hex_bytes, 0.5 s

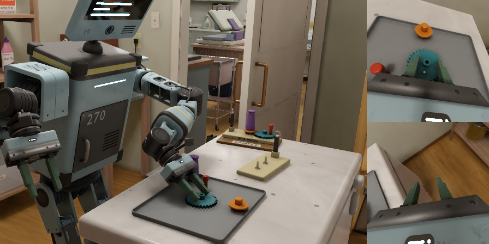R -281 392 817, 43 77 -47, -77 4 -64, 43. L 69 534 1114, 66 59 -47, -57 -2 -82, 43. Base. Camera 563, 1 27 96, 100 -4 0

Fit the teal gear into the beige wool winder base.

8008008008008008009CA81B7FC7F87FE7F7809FFF800800800
